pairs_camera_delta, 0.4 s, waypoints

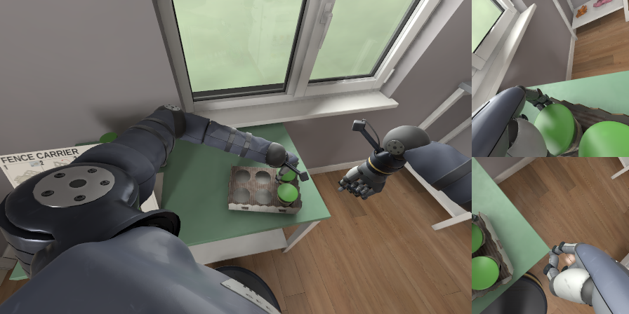R 312 108 549, -59 68 44, 70 16 70, 0, tips 33 78 95, 29 109 121, 5 40 64, -10 37 59, -22 38 54. L 200 66 731, 0 62 78, -72 54 -43, 85, tips 15 3 124, 24 -97 125, 7 -96 125, -10 -41 63, -22 -40 57. Head 36 52. Camera 1435, 0 -62 -78

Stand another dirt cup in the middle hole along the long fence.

R: position x=+0 y=+0 z=+0 rotation rx=+0.0 ry=+0.5 rz=+0.6 thumb thumb_x=+0 thumb_y=+0 thumb_z=+0 index index_x=+0 index_y=+0 index_z=+0 middle middle_x=+0 middle_y=+0 middle_z=+1 ring ring_x=+0 ring_y=+0 ring_z=+0 little little_x=+0 little_y=+0 little_z=+0 | L: position x=+0 y=-6 z=-8 thumb thumb_x=+0 thumb_y=+0 thumb_z=+0 index index_x=+1 index_y=-1 index_z=+0 middle middle_x=+0 middle_y=+0 middle_z=+0 ring ring_x=+0 ring_y=+0 ring_z=+2 little little_x=+0 little_y=+0 little_z=+1 | head pan=-0.1 tilt=+0.0
